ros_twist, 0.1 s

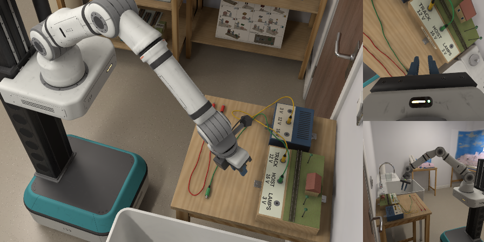R 727 -187 115, 33 17 -93, 86 -46 23, 23. Base. Camera 792 -867 1175, -20 58 -79, 94 33 0

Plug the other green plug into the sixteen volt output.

twist: {linear: {x: -0.114, y: 0.001, z: 0.006}, angular: {x: -0.88, y: 0.42, z: 0.49}}
gripper: {position: 0.023}
cmd_vel: {linear: {x: 0.000, y: 0.000}, angular: {z: 0.00}}
